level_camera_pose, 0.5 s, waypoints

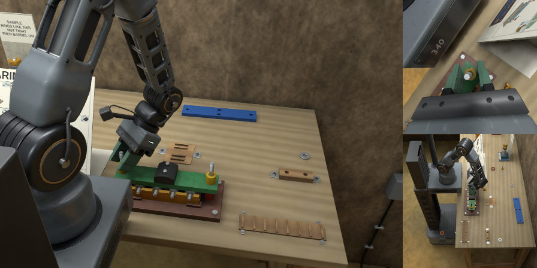R -172 572 643, -52 76 -39, -60 0 80, 31. Base. Camera 1522, 2 60 80, 100 -3 0
R457643411448576461440500580031 B500500500

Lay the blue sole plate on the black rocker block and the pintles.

R462630417457578454426500568071
